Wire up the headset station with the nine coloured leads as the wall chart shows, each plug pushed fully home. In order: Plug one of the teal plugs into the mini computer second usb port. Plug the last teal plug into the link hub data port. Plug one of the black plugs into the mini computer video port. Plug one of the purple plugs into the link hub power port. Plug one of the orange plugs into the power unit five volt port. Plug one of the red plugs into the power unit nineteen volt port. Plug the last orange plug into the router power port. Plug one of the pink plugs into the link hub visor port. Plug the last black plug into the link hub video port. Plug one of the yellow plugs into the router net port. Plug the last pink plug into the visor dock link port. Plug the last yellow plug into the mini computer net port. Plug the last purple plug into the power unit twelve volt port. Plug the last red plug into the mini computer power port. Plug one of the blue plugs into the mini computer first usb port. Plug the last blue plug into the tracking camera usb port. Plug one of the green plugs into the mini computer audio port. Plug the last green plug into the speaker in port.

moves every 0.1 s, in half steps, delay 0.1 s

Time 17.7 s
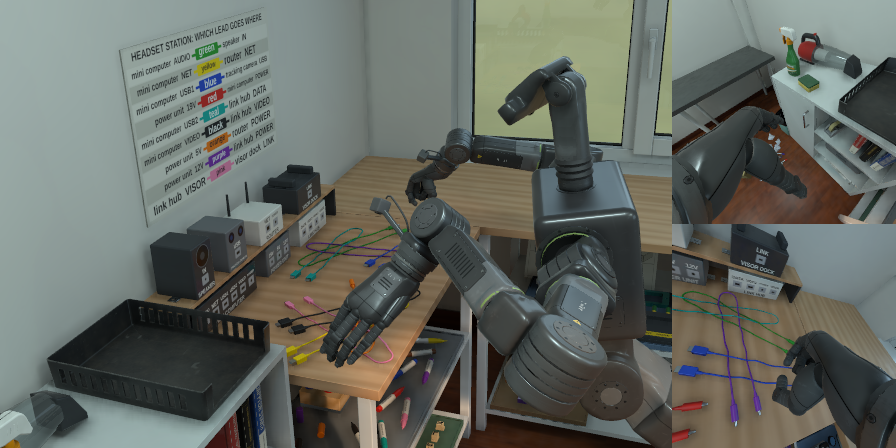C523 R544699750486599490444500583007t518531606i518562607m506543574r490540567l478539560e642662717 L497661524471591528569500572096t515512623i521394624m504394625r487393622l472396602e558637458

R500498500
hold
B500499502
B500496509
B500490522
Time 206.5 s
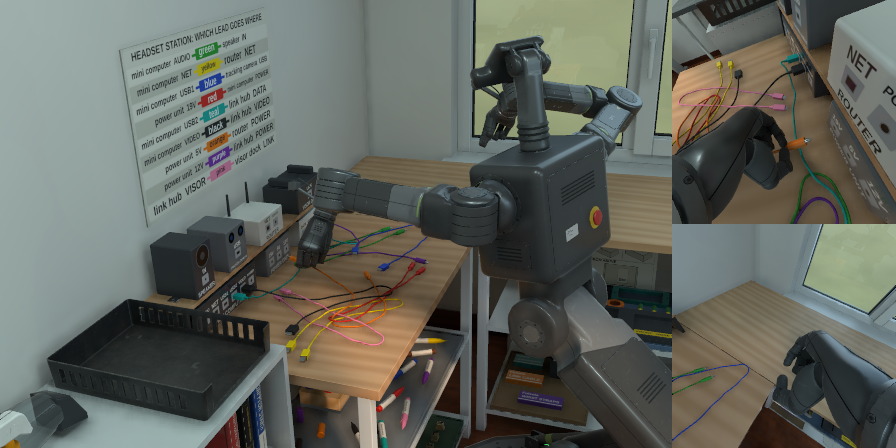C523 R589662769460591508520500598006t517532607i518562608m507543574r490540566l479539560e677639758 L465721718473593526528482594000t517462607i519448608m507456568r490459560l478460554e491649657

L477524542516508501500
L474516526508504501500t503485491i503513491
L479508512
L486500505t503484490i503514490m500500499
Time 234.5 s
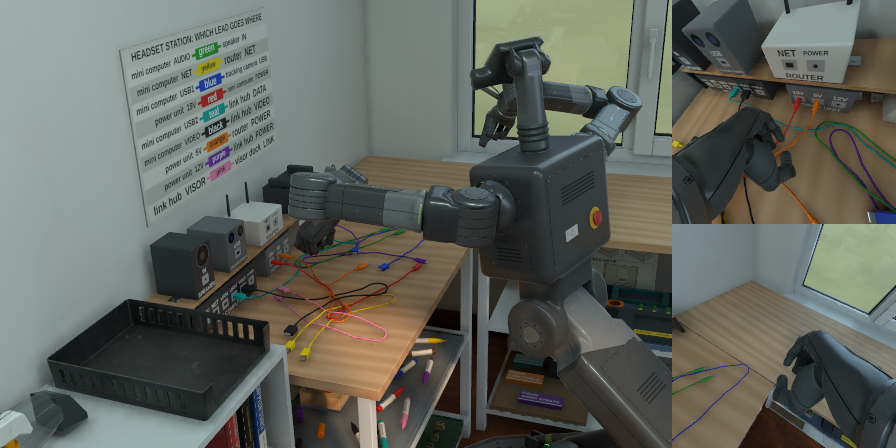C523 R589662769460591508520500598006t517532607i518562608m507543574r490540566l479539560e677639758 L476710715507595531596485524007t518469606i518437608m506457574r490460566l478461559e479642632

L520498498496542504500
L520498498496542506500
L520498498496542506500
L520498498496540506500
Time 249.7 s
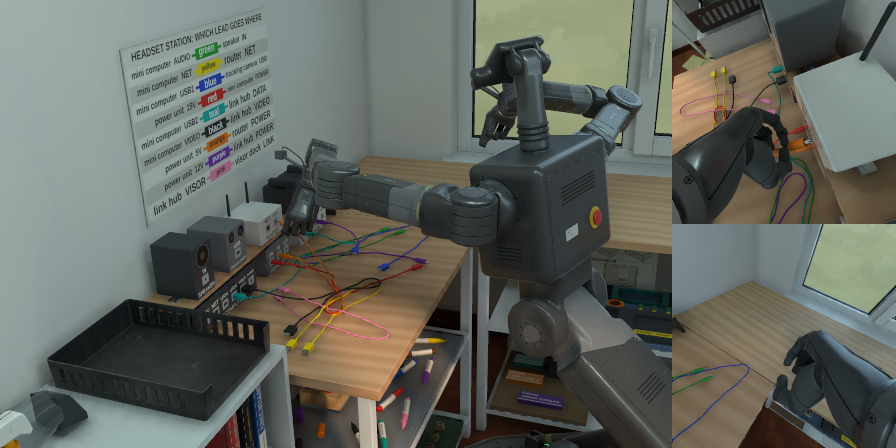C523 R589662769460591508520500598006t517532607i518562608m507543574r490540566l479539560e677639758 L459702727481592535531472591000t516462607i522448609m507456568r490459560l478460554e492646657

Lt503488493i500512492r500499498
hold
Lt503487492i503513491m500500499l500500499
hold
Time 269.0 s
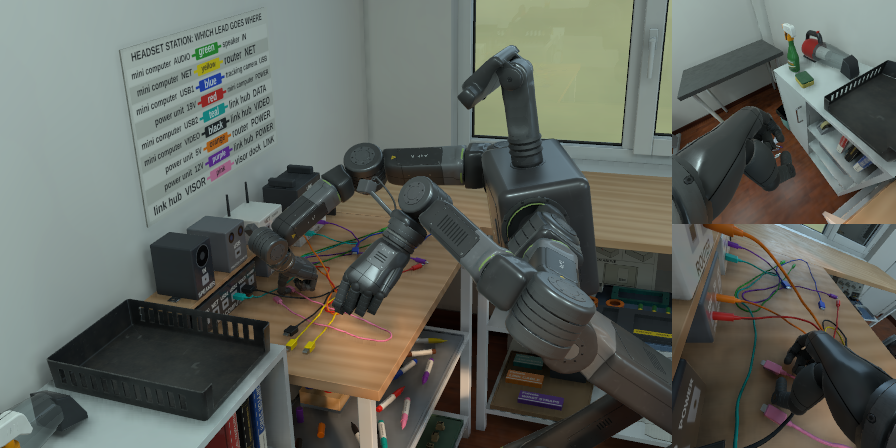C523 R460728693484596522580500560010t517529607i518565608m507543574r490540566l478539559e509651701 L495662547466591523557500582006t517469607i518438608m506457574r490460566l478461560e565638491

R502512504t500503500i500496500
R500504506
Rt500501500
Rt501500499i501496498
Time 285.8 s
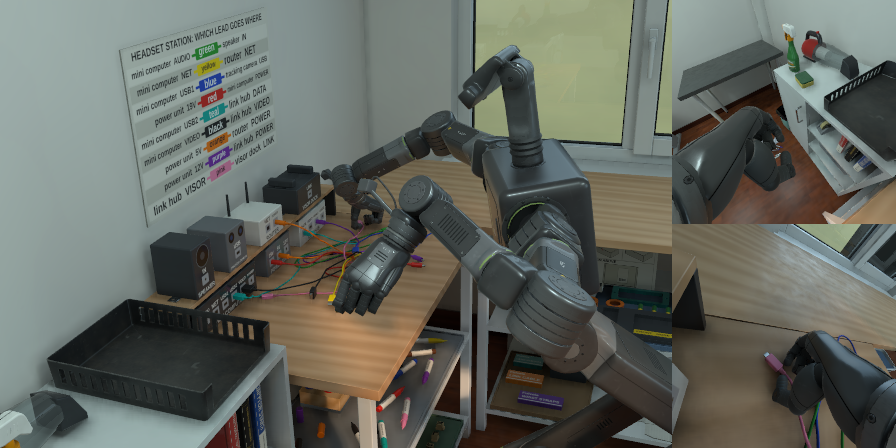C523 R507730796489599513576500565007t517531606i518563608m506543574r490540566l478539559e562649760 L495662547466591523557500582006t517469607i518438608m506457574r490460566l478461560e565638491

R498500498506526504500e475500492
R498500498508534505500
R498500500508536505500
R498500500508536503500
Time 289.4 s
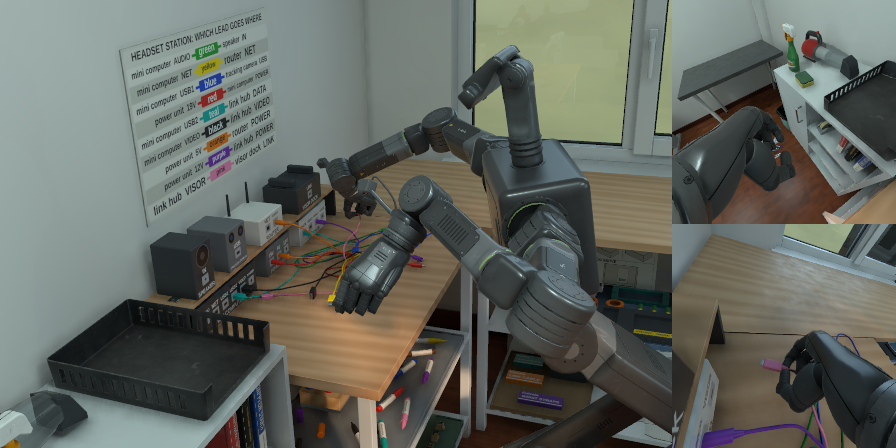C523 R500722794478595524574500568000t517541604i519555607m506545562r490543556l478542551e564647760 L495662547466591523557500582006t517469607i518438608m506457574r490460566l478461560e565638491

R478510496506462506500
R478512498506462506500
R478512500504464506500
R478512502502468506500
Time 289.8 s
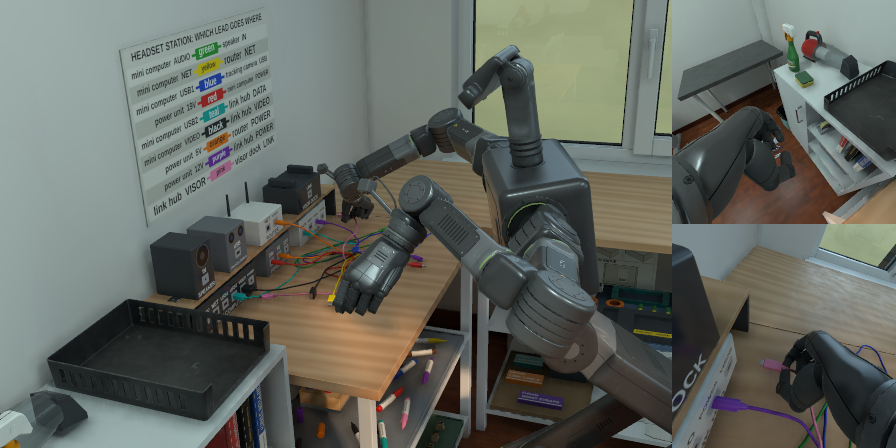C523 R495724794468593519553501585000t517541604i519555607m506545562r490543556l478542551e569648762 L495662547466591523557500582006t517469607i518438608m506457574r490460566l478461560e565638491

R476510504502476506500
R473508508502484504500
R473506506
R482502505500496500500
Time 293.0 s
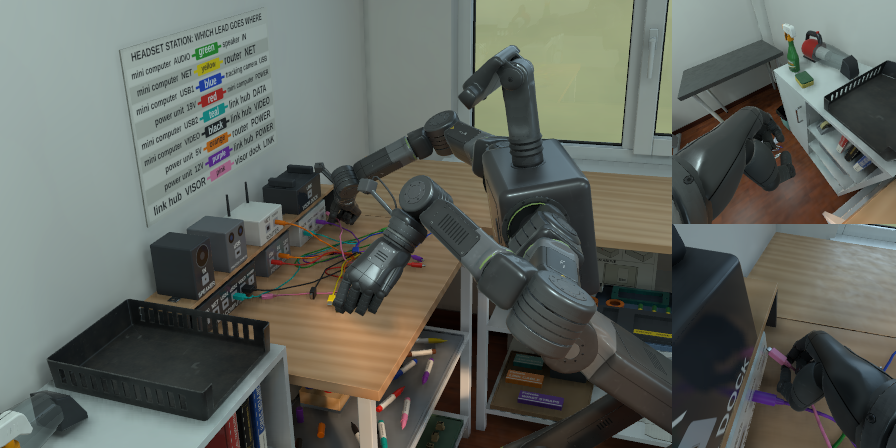C523 R483726796452587513552515584000t517543604i519552606m506545562r490543556l478542551e564649760 L495662547466591523557500582006t517469607i518438608m506457574r490460566l478461560e565638491

Rt506525480i506477480
Rt506526479i506476479
hold
Rt506526478i506475478
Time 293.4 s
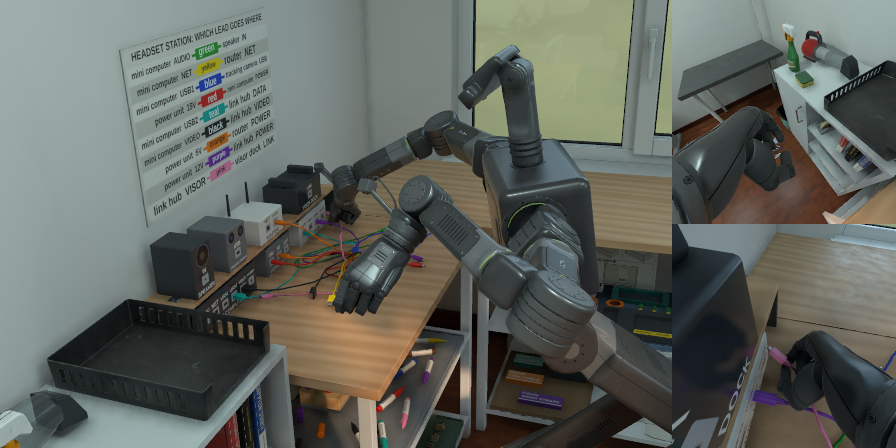C523 R483726796452587513552515584000t517544605i519552607m506545562r490543556l478542551e564649760 L495662547466591523557500582006t517469607i518438608m506457574r490460566l478461560e565638491

Ri507474477
R506498496500502500500t507526477
R514498495500504498500
R523496492500512494500
R531496490499520490500
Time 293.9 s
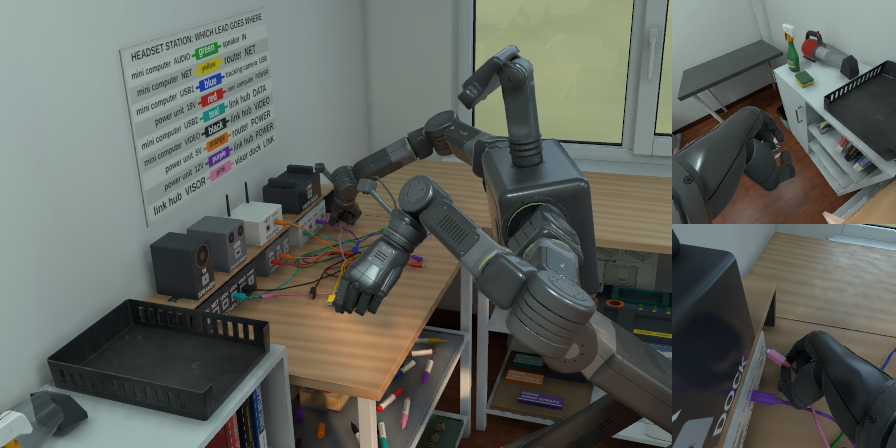C523 R485727795454587514553515583000t516545605i519553607m506545562r490543556l478542551e565649761 L495662547466591523557500582006t517469607i518438608m506457574r490460566l478461560e565638491

R533496488499528486500
R535498493497532484500
R533500494497534484500
R532500496495534484500t506524478i506475478l500500499
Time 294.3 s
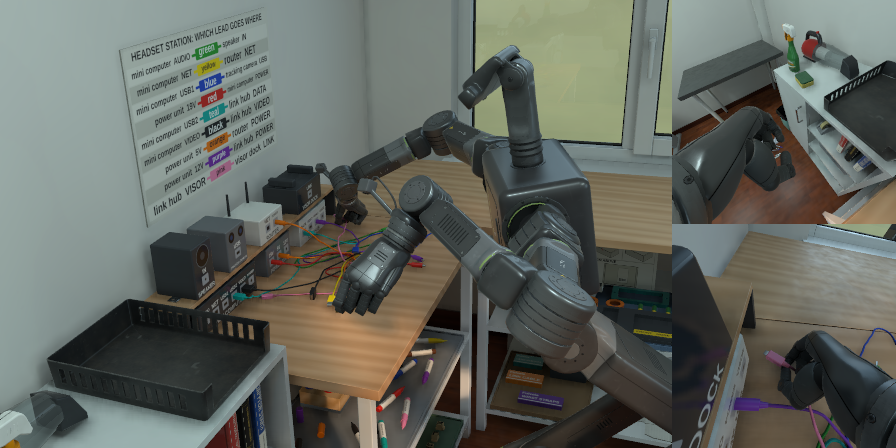C523 R491726794463591520567511574000t516545605i519553607m506545562r490543556l478542551e563649760 L495662547466591523557500582006t517469607i518438608m506457574r490460566l478461560e565638491

R532500496495534484500t506521483i506477482
R534500499493534483500t505518487i505481486m500500499r500501499l500501499
R536502499493532483500t504514490i504484489l500501499
R536504499493528487500t503513491i503486490
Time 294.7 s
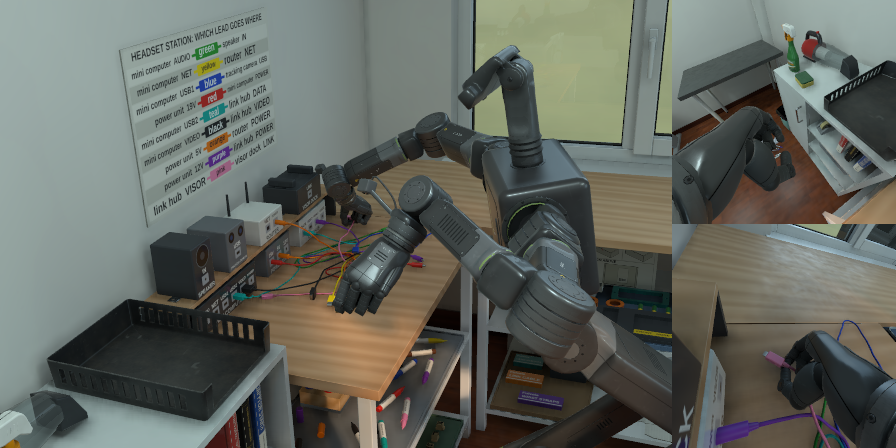C523 R499727794481595524585504553000t516544606i519552608m506545562r490544555l478542550e557650758 L495662547466591523557500582006t517469607i518438608m506457574r490460566l478461560e565638491

R532504498497520492500
R526506500498510496500m500500501r499499501l501499501
R518508501
R510508501t504516489i504483488
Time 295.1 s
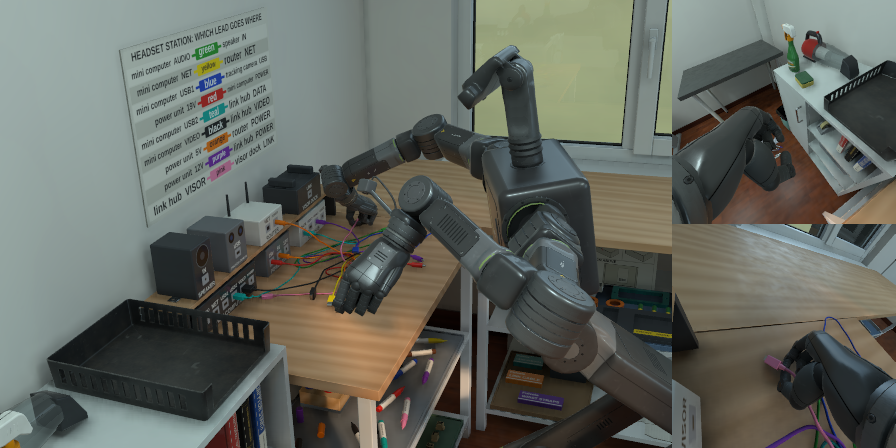C523 R505729794489597523590500543000t516544606i519552608m506545562r490544555l478542550e557651758 L495662547466591523557500582006t517469607i518438608m506457574r490460566l478461560e565638491

R502506500t504514491i503486490m500500501r500500501l500500501
Rt502503496i501496495m500499505r500499502l500500503
Rt501491500i499508499m500499509r500499505l501498506
Rt501485502i498513500m500499507r500498506l501497507
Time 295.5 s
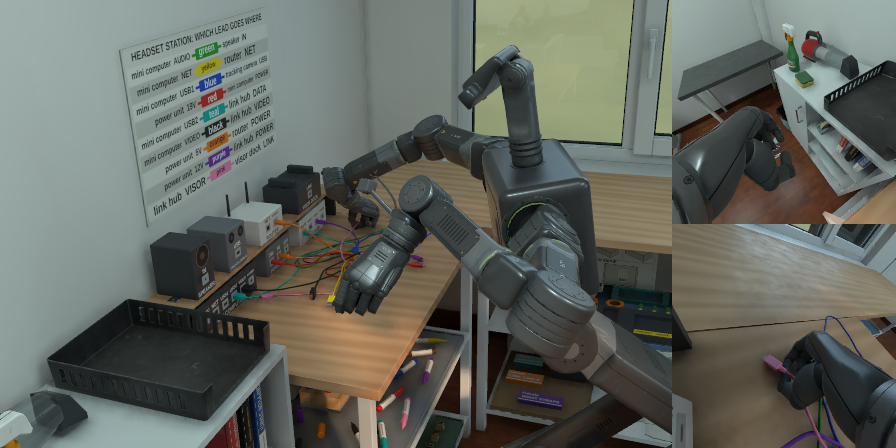C523 R506730794489597523590500543000t516543605i519552607m506544565r490543557l478542552e557651758 L495662547466591523557500582006t517469607i518438608m506457574r490460566l478461560e565638491

Rl501498505
Rt500492501m500500502r500500502l501499503
R502498498m500500502r500500502
Rt500498500m500500502r500500502l500500501
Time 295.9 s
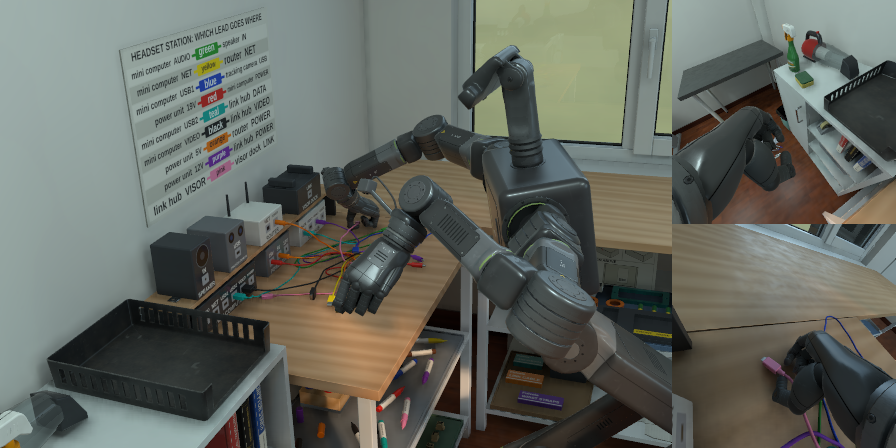C523 R506730794489597523590500543009t517530607i518565608m506544571r490541563l479539558e557651758 L495662547466591523557500582006t517469607i518438608m506457574r490460566l478461560e565638491

Rt500499500m500500502r500500502
Rm500500502r500500502
hold
Rr500499501
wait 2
R492498497
R486498497
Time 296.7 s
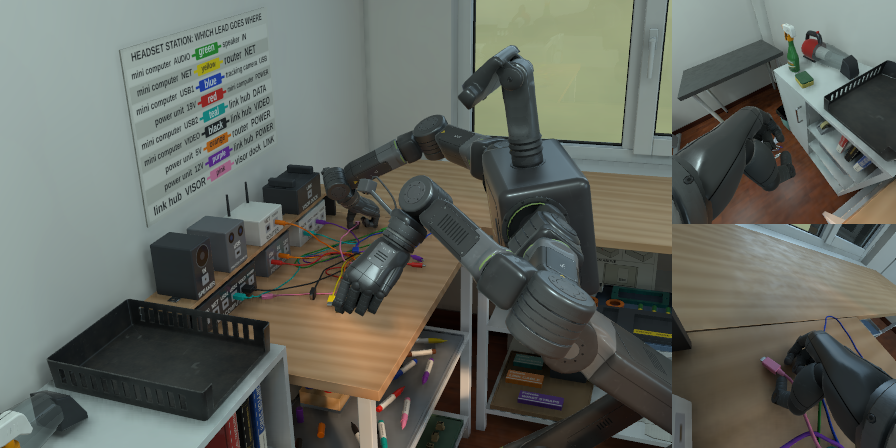C523 R506730794489597523590500543010t517529606i517565608m506544574r490540566l478539559e557651757 L495662547466591523557500582006t517469607i518438608m506457574r490460566l478461560e565638491

R486498497
hold
R500498498
hold
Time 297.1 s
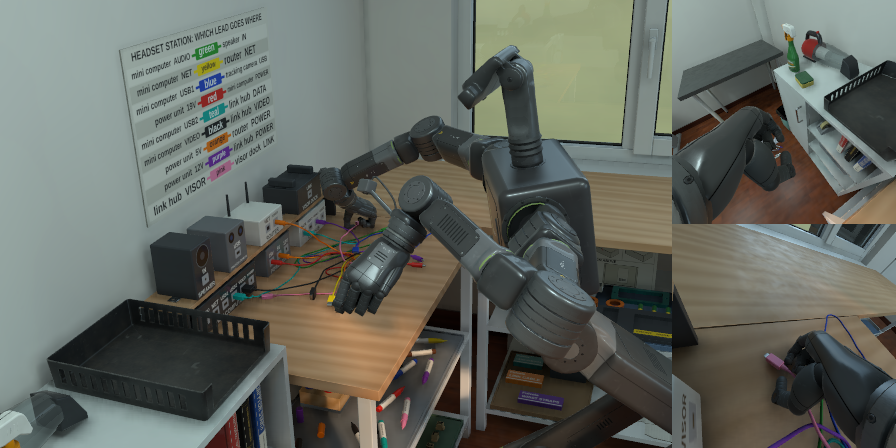C523 R504730794489597523590500543010t518529606i517565608m506544574r490540566l478539559e555652757 L495662547466591523557500582006t517469607i518438608m506457574r490460566l478461560e565638491

hold
Rt500500501
hold
R502494500
R502486500
R500484500t500505499i501495500
R500488498
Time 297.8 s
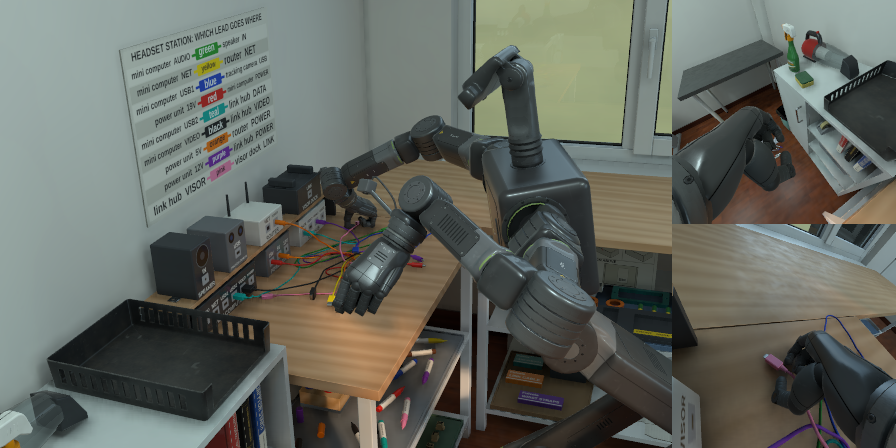C523 R504729794489597523590500543010t518529607i517565608m506544574r490540566l478539559e556651757 L495662547466591523557500582006t517469607i518438608m506457574r490460566l478461560e565638491

R500494498t500503499i500498500
Rt501506497i501494497m500500499r500500499l501500499
Rt500498500i500499500m500500501r501500500l501500500
Rt500500499i500497499m500500501r501500500
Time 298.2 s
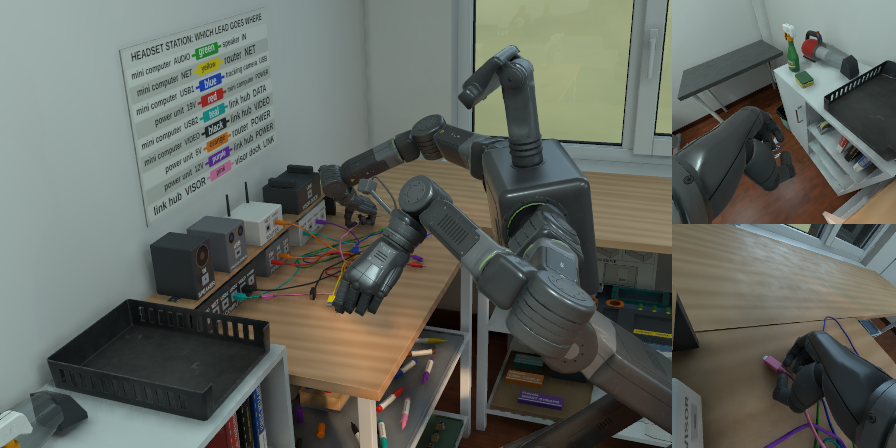C523 R504728794489597523590500543001t518535605i518559607m506544573r490540566l479539559e556651757 L495662547466591523557500582006t517469607i518438608m506457574r490460566l478461560e565638491

Rt501507497i502491496m500500498r500500498l500501499
Rt500500501i500499500m499500500r499500500l500500501
Rt500507497i501493497m500500498r499500499l500500499
Rt502517490i503486491m500500497r500501498l500500498
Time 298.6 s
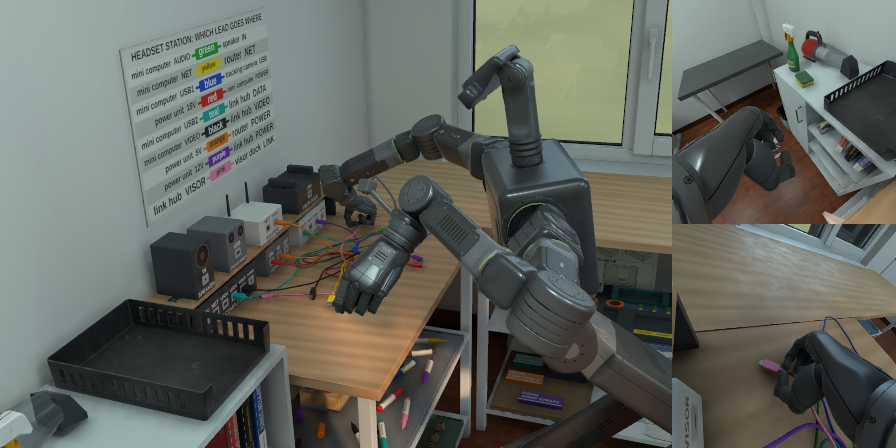C523 R504728794489597523590500543000t518537605i519555606m506543573r490540565l479539559e556651757 L495662547466591523557500582006t517469607i518438608m506457574r490460566l478461560e565638491

Rt504527481i506477482r500500497l501500497
Rt499496503i499503504m500500503r500500502l500500501
Rt499500503i499499503m500500504
Rt500501503i500499503
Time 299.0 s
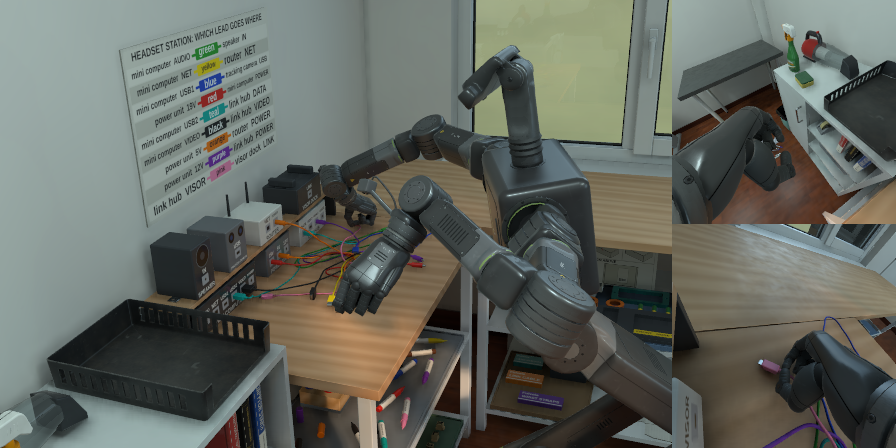C523 R504728794489597523590500543000t518540604i519552605m506543572r490540564l479539558e556651757 L495662547466591523557500582006t517469607i518438608m506457574r490460566l478461560e565638491

Rt500503501
Rt502510495i502491495m500500499r500500499
Rt501504497i501496497m500500497r500500497l501501497
Rt500502498i500497498
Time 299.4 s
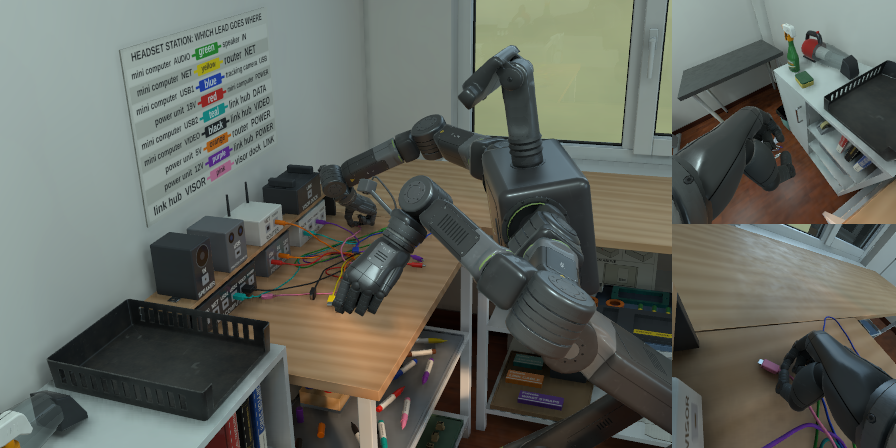C523 R504728794489597523590500543000t518541607i519552608m506543574r490540566l478539559e556651757 L495662547466591523557500582006t517469607i518438608m506457574r490460566l478461560e565638491

Rt500502499m500500497r500500497
Rt500502499i500499499m500500497r500500497l500500498
hold
Rt500500499i500501499m499500500r500500499l501500500
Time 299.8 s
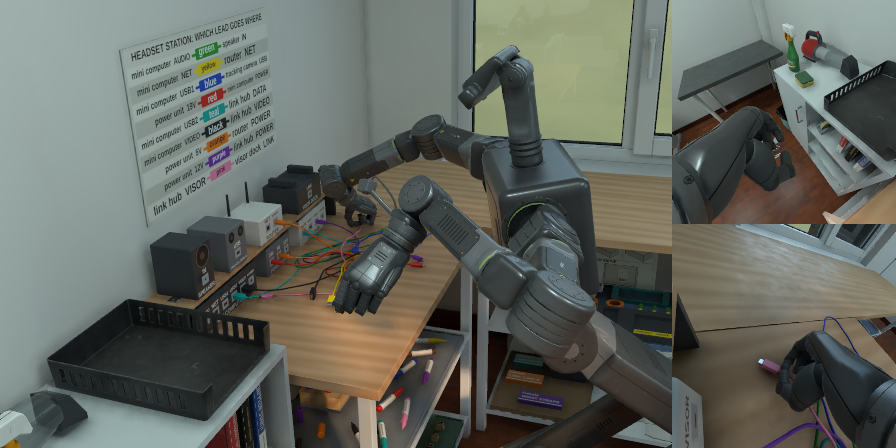C523 R504728794489597523590500543000t517540606i519552608m507543570r490540562l479540556e556651757 L495662547466591523557500582006t517469607i518438608m506457574r490460566l478461560e565638491

Rt500498500i500504500m500500502r500500502l500499502
Rt500496500i499505500m500499504r500500504l500499504
Ri499504501r500500504l500499504
Rm500500502r500500502l500500502
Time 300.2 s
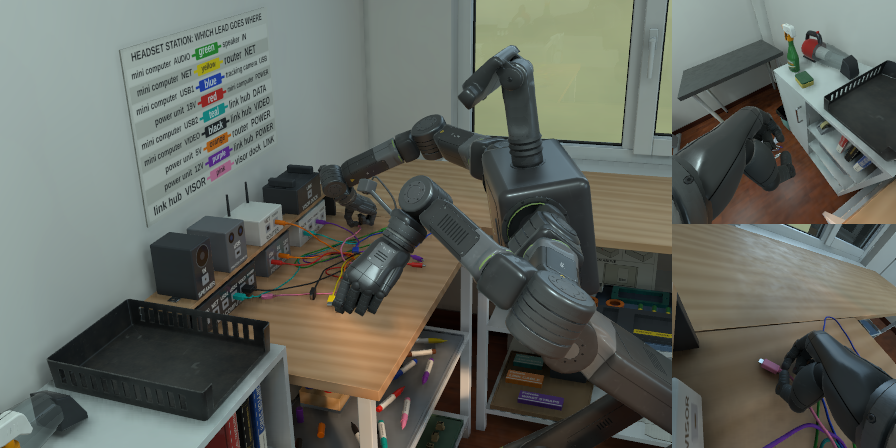C523 R504728794489597523590500543000t517538606i519556607m506543572r490540564l478539558e556651757 L495662547466591523557500582006t517469607i518438608m506457574r490460566l478461560e565638491

Rm500501502r500500501
R500502500
R500506500t500501500
R500508500
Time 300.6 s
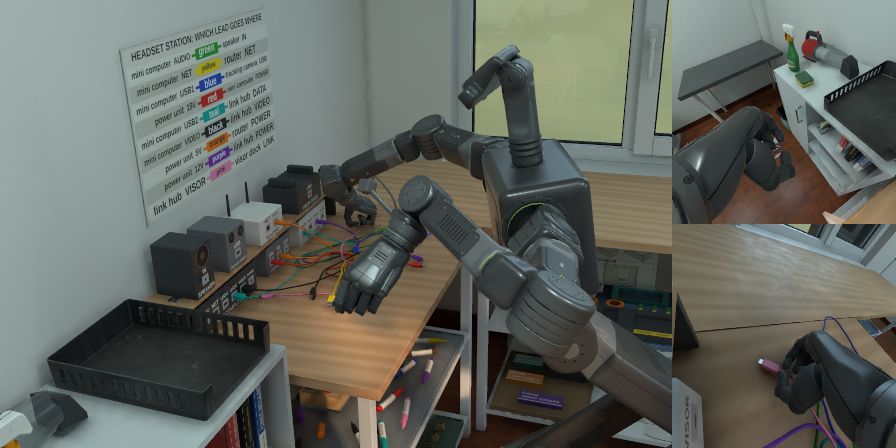C523 R504729794489597523590500543000t517536606i518557608m506543574r490540566l478539559e555651757 L495662547466591523557500582006t517469607i518438608m506457574r490460566l478461560e565638491

R500506500
R502504500
R502504500
hold
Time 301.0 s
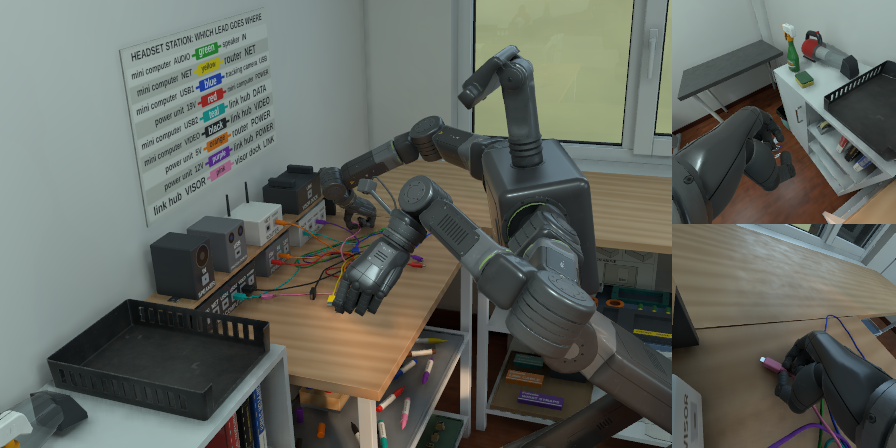C523 R503730794489597523590500543000t517537606i518557608m506543574r490540566l478539559e555652757 L495662547466591523557500582006t517469607i518438608m506457574r490460566l478461560e565638491

hold
Rt500501499i500498499m500500499
Rt501510494i502490494m500500498r500501498l501500499
Rt503520487i504482487m500500497r500500497l501500497
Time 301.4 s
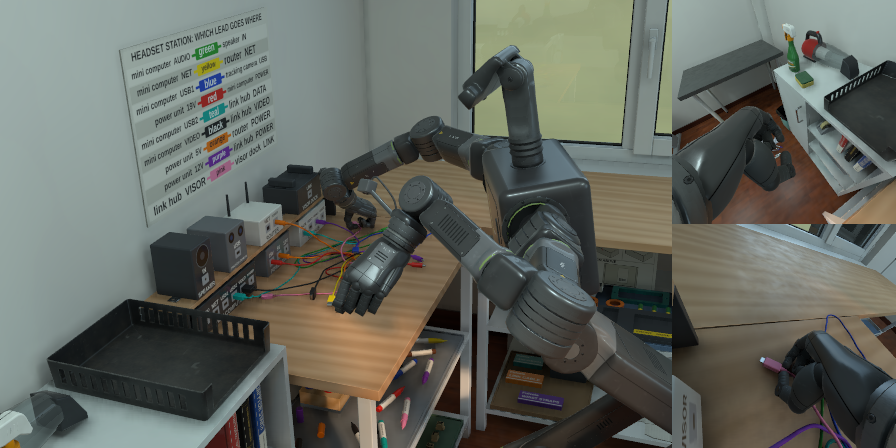C523 R504730794489597523590500543000t517539605i519556607m507543573r490540565l478539559e555652757 L495662547466591523557500582006t517469607i518438608m506457574r490460566l478461560e565638491

Rt505527479i506476480m500500497
Rt504523484i505479485m500500497r500500497
Rt503518488i504482489m500500497r500500497l501501498
Rt502515491i503486492m500500497l501501498
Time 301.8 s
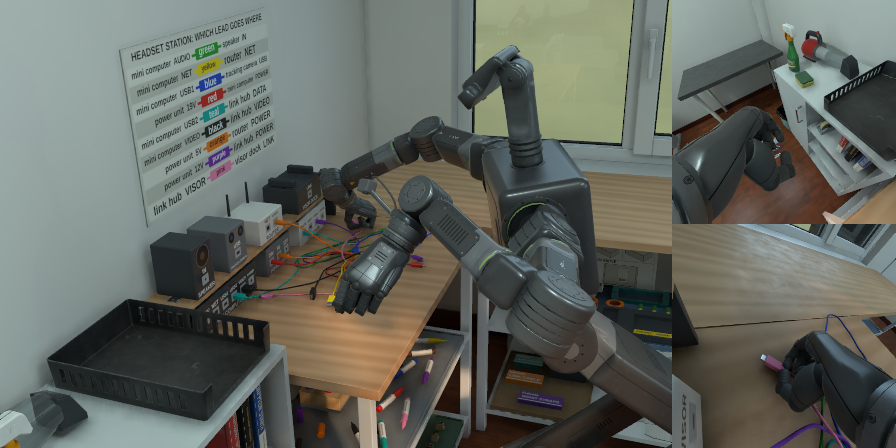C523 R504730794489597523590500543000t518540605i519554606m507544570r490540562l479539556e555652757 L495662547466591523557500582006t517469607i518438608m506457574r490460566l478461560e565638491

Rt502512493i503488493m500500497r500500497l500501498
Ri503487493m500500497l500500498
hold
R500498500t503518489i504483489m500500497r500501497l500501498
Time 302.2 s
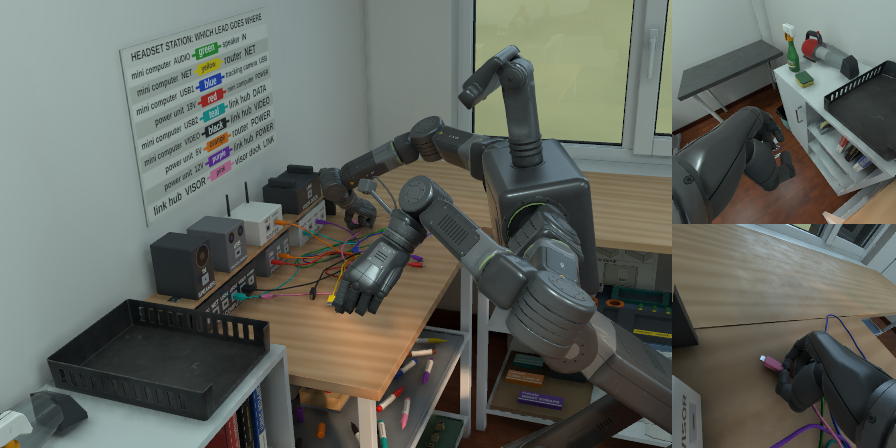C523 R504730794489597523590500543000t518540605i519554607m507544566r490540559l479540553e555652757 L495662547466591523557500582006t517469607i518438608m506457574r490460566l478461560e565638491

R500492500t503521486i504481486
R500484500t504523483i505479484m500501498
R502472500t503520486i504482487m500501498r499501498l500501498
R502466500500498500500t502515490i503485490m500501498
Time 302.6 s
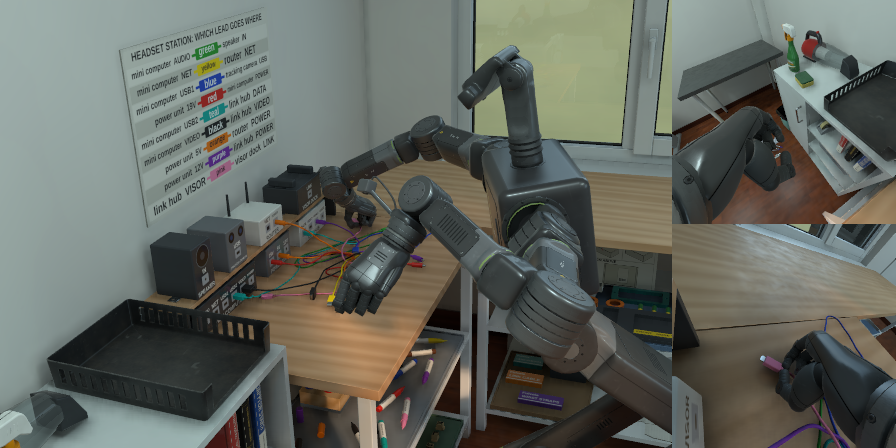C523 R504728794489597523590500543000t517541606i519554607m507544563r490541556l478541551e555651757 L495662547466591523557500582006t517469607i518438608m506457574r490460566l478461560e565638491

R500464498502492500500t502514492i503487492m500501498r500501499
R496468498504484502500m500501499r500502500
R490474497506474502500e523482508
R484482495506466504500
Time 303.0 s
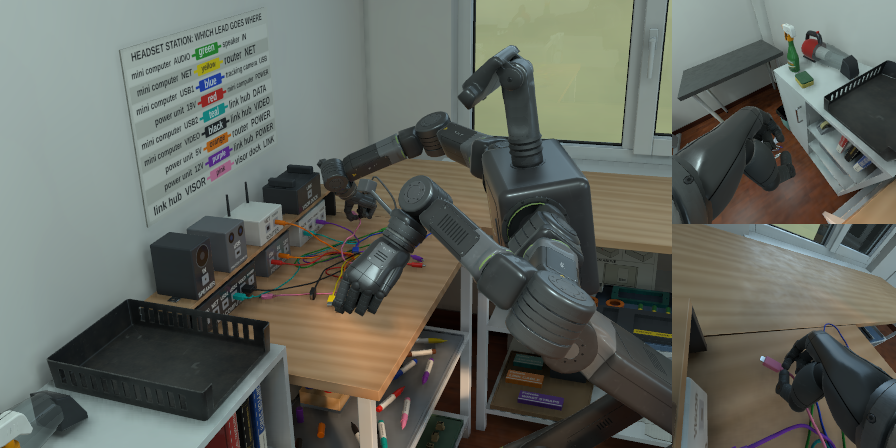C523 R502722794486596524586500552000t517540606i519554608m507546562r490543556l478542550e559648759 L495662547466591523557500582006t517469607i518438608m506457574r490460566l478461560e565638491

R478494494506462504500
R478504496506460506500
R478510500508460507500
R480510501508460507500
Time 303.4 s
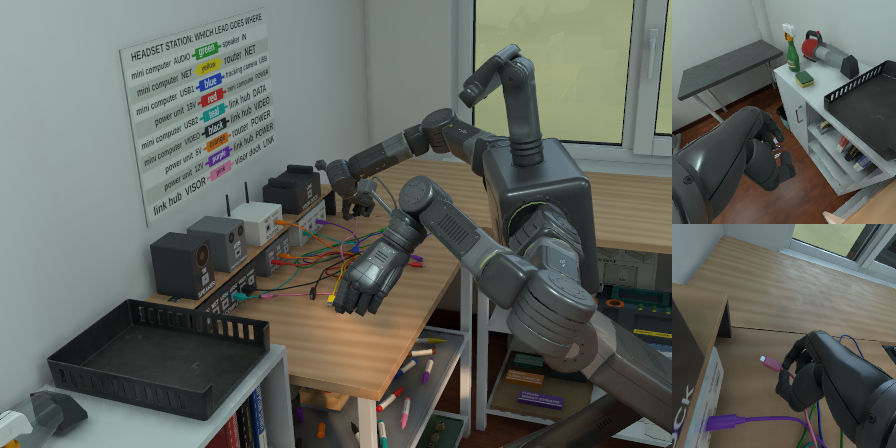C523 R498722793477595523571500570000t517540606i519554608m507546562r490543556l478542550e563648760 L495662547466591523557500582006t517469607i518438608m506457574r490460566l478461560e565638491

R478512500506460506500
R478512502503460508500
R478512504503464508500
R477510506504470506500t502516490i503485490m500500501l500500501
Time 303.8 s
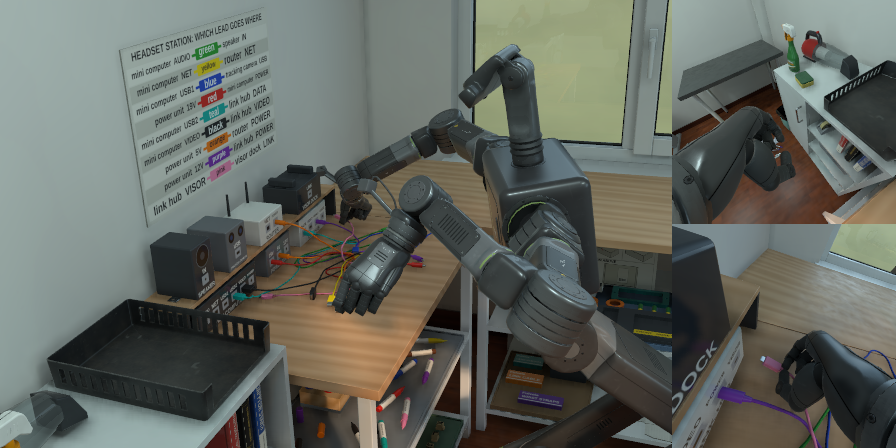C523 R493725794466592518547500588000t517540606i519554608m507546562r490543556l478542550e569649762 L495662547466591523557500582006t517469607i518438608m506457574r490460566l478461560e565638491

R475508506502478504500t502515490
R475508508502486504500t502514491i503486491
R479504506
R488500505
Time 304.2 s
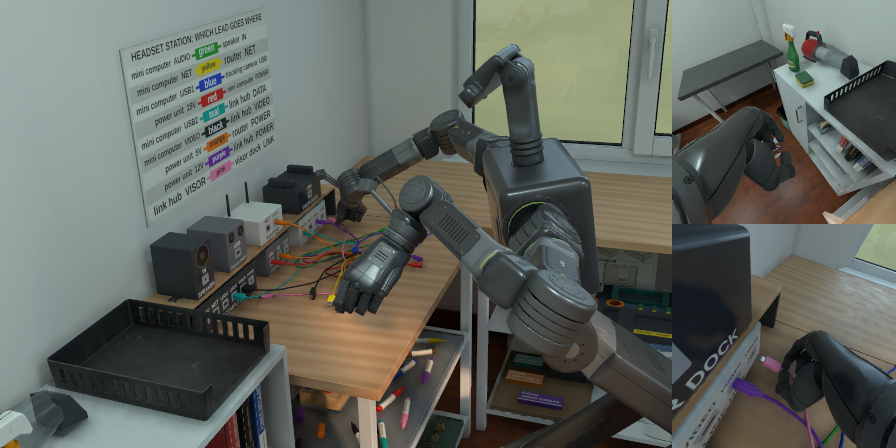C523 R488727795462591515537500593000t517540606i519554608m507546562r490543556l478542551e568649761 L495662547466591523557500582006t517469607i518438608m506457574r490460566l478461560e565638491

R494496502500500500500
hold
hold
R502498500
hold
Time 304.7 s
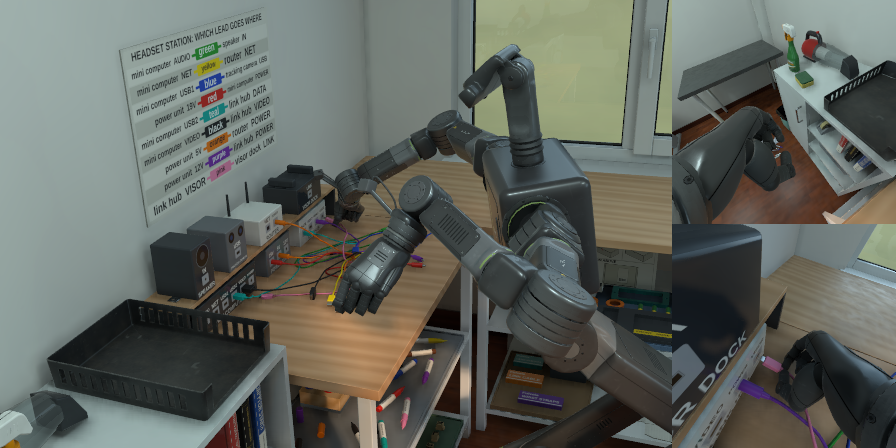C523 R487727796462591515537500593000t517540606i519554608m507546562r490543556l478542551e567649761 L495662547466591523557500582006t517469607i518438608m506457574r490460566l478461560e565638491

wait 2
R498498500
R496496502
R496496502
R496496502
R494498502
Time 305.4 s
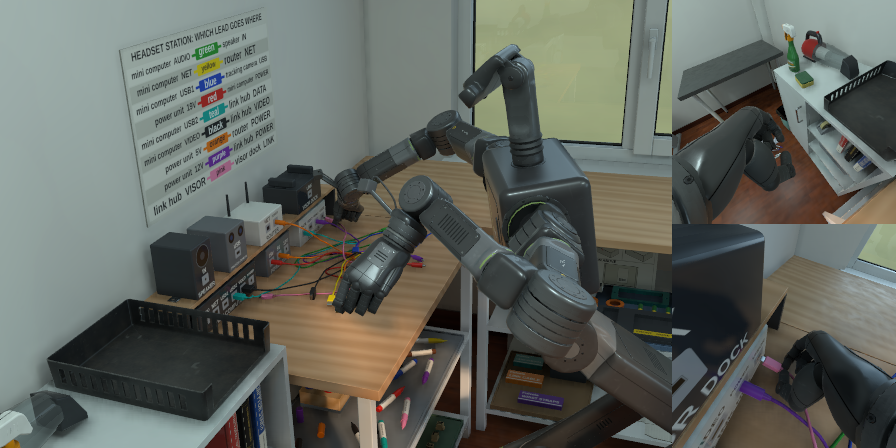C523 R486727796462591515537500593000t517540606i519554608m507546562r490543556l478542551e566650761 L495662547466591523557500582006t517469607i518438608m506457574r490460566l478461560e565638491

R494498502
R492498501t502516490i503485490
R492496501t503519487i504482487
R492496501t504521485i505480485
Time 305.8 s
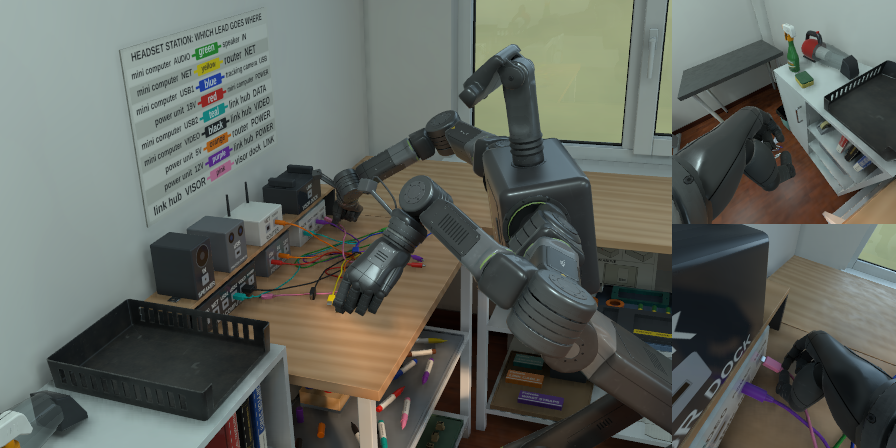C523 R486727796462591515537500593000t517540606i519554608m507546562r490543556l478542551e565650761 L495662547466591523557500582006t517469607i518438608m506457574r490460566l478461560e565638491

Rt505524482i505478482
Rt506526479i506476480
Rt507528476i507474477
hold
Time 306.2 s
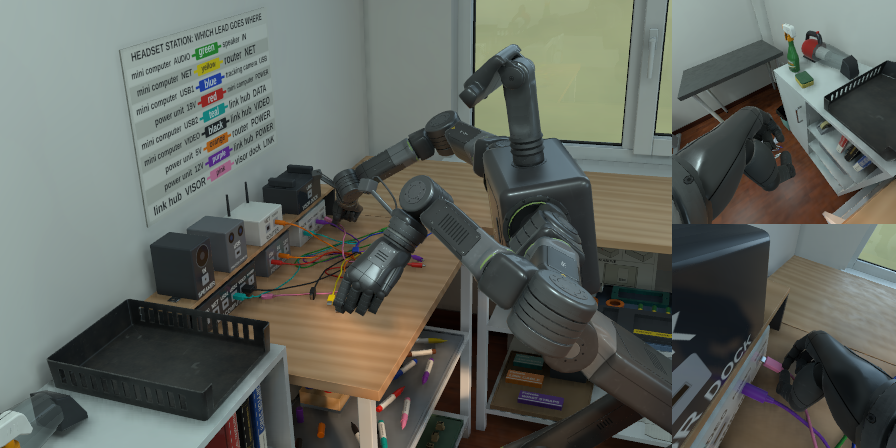C523 R486727796462591515537500593000t517541606i519554608m507546562r490543556l478542551e565650761 L496662547466591523557500582006t517469607i518438608m506457574r490460566l478461560e565638491

Rt506528476
hold
R494494500
R496494498
R498494496
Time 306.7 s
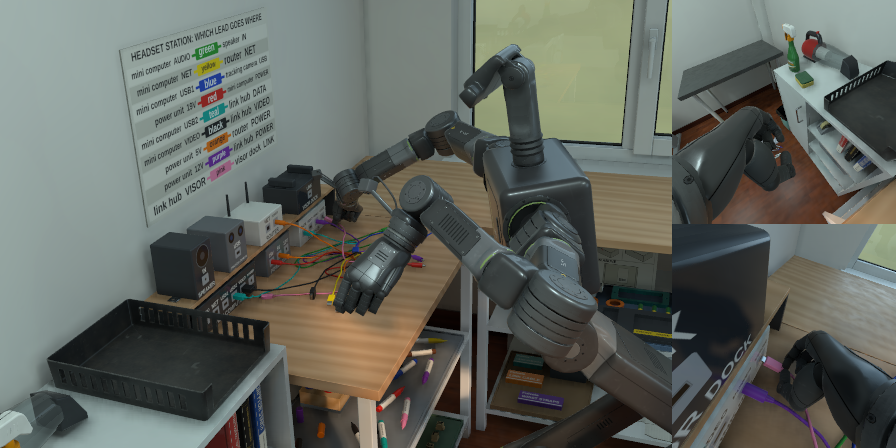C523 R486727796462591515537500593000t516542606i519555608m507546562r490543556l478542551e565650761 L495662547466591523557500582006t517469607i518438608m506457574r490460566l478461560e565638491

R498494496
R498494498
R498494498t506526478i506474478
Ri507474478
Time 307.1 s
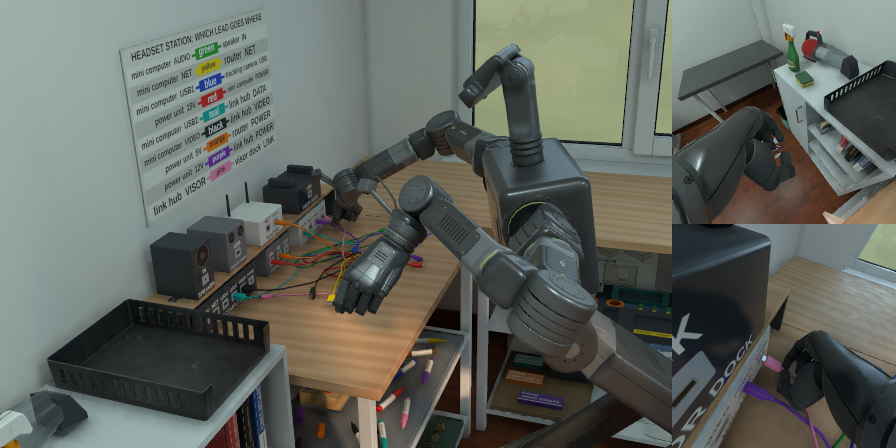C523 R486726796462591515537500593000t516542606i519555608m507546562r490543556l478542551e565650761 L495662547466591523557500582006t517469607i518438608m506457574r490460566l478461560e565638491

R498494498t507527476i507473476
R498494498
R496494498
R496494498
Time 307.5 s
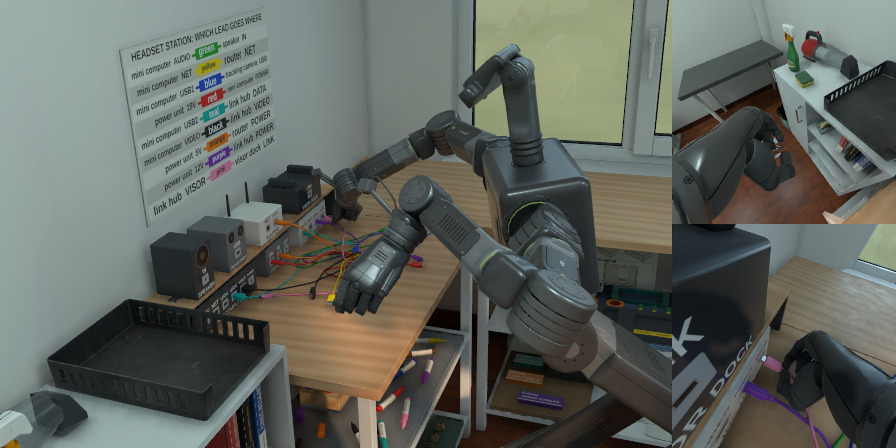C523 R486726796462591515537501593000t516542606i519555608m507546562r490543556l478542551e566649761 L495662547466591523557500582006t517469607i518438608m506457574r490460566l478461560e565638491

R496492498
hold
R496492498
R496490500
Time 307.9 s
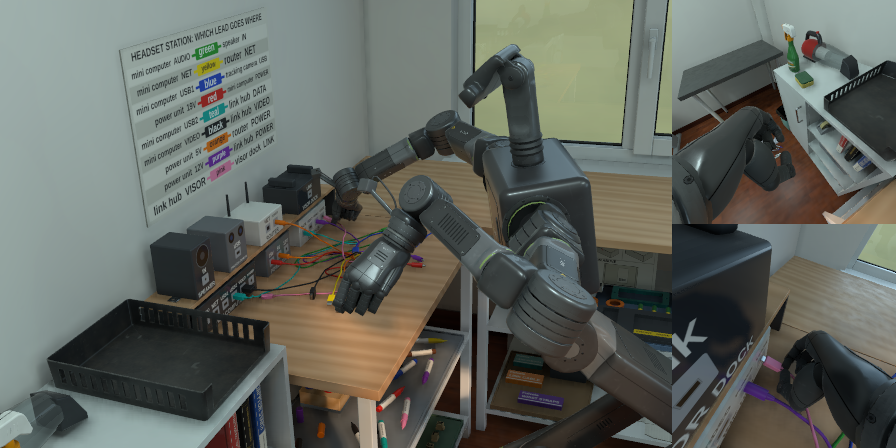C523 R485726796462591515537501593000t516542606i519555608m507546562r490543556l478542551e565649761 L495662547466591523557500582006t517469607i518438608m506457574r490460566l478461560e565638491

R494490500
R494490500
hold
hold
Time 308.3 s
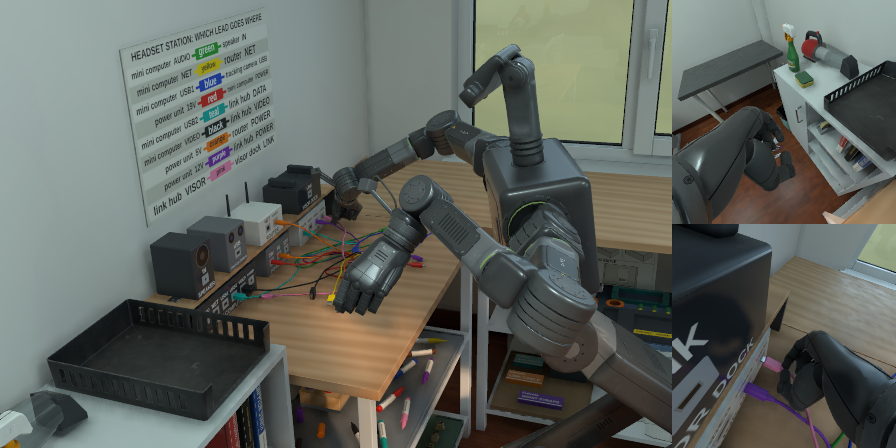C523 R486726796463592515537500593000t516542606i519555608m507546562r490543556l478542551e565649761 L495662547466591523557500582006t517469607i518438608m506457574r490460566l478461560e565638491

hold
R496492498
R498492496
hold
R498494496
R498496498
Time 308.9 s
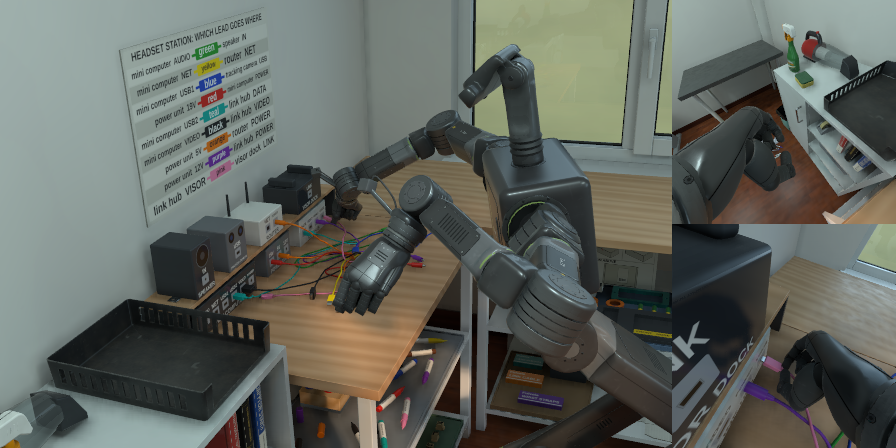C523 R485726796462592515537500593000t516542606i519555608m507546562r490543556l478542551e566649761 L495662547466591523557500582006t517469607i518438608m506457574r490460566l478461560e565638491

hold
hold
R496494498
R496492498
R494492498
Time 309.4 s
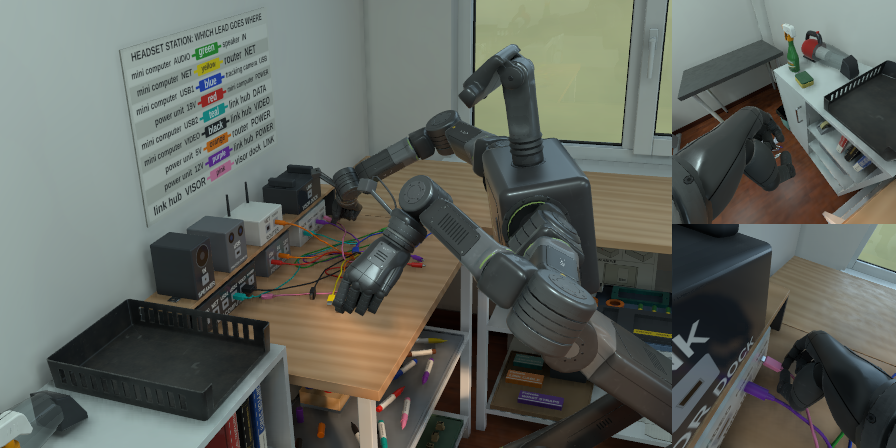C523 R485726796462592515537501593000t516542606i519555608m507546562r490543556l478542551e565649761 L495662547466591523557500582006t517469607i518438608m506457574r490460566l478461560e565638491

R494490498
R492490497
hold
R492490499
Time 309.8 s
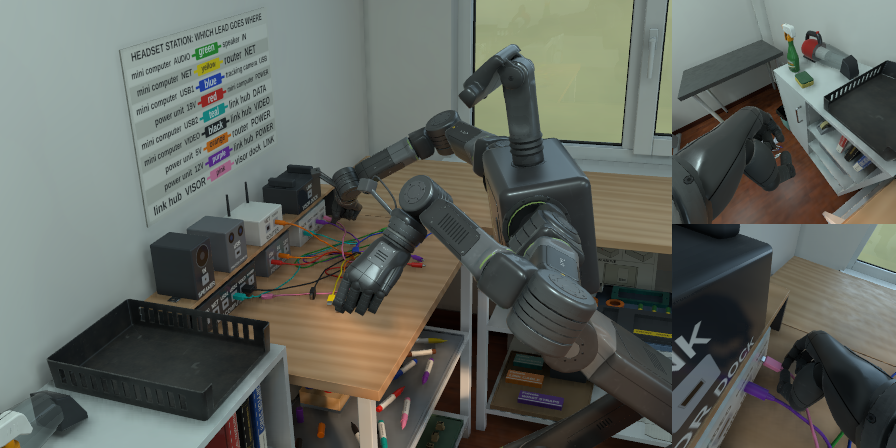C523 R485725796463592515537500593000t516542606i519555608m507546562r490543556l478542551e565649761 L495662547466591523557500582006t517469607i518438608m506457574r490460566l478461560e565638491

R494490500
hold
hold
hold
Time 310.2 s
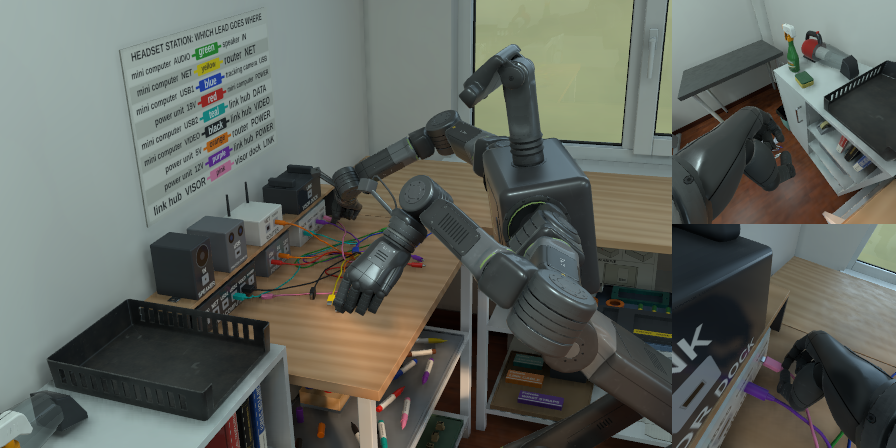C523 R485725796463592515537500593000t516542606i519555608m507546562r490543556l478542551e565649761 L495662547466591523557500582006t517469607i518438608m506457574r490460566l478461560e565638491

R492488497
R492486497
R492484497
R492482499
R492482499
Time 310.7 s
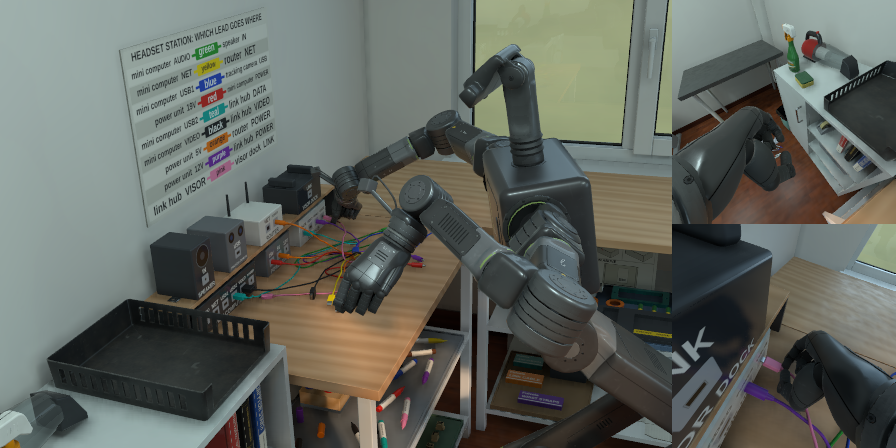C523 R486724796463592515537500593000t516542606i519555608m507546562r490543556l478542551e566649761 L495662547466591523557500582006t517469607i518438608m506457574r490460566l478461560e565638491

R490482499
R490482497
R490482497
R490484497
